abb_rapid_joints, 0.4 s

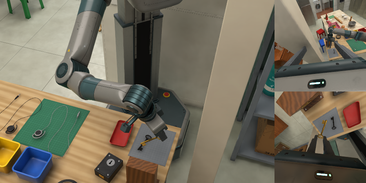R joints 45 38 -32 90 -105 102 117, 624 -275 132, -5 37 -93, -100 -10 1, 26. L joints 87 18 -37 139 -109 105 52, 480 -16 572, 60 -60 -53, -75 -65 -11, 128. Torso joints 783. Camera 1221 -660 1064, -63 31 -71, 44 90 0
T_ROB_R: MoveAbsJ [44.7,38.4,-32.3,90.3,-105.4,102.3,117.5], vmax, fine, tool0;
T_ROB_R: g_MoveTo 26.1;
T_ROB_L: MoveAbsJ [87.5,18.3,-37.1,138.8,-109.1,104.9,52.1], vmax, fine, tool0;
T_ROB_L: g_MoveTo 128.0;
Set_torso [782.6];

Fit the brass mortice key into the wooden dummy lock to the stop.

T_ROB_R: MoveAbsJ [66.4,39.5,-55.0,65.4,-93.3,106.6,73.3], vmax, fine, tool0;
T_ROB_R: g_MoveTo 0.2;
T_ROB_L: MoveAbsJ [87.5,18.3,-37.1,138.8,-109.0,104.9,52.1], vmax, fine, tool0;
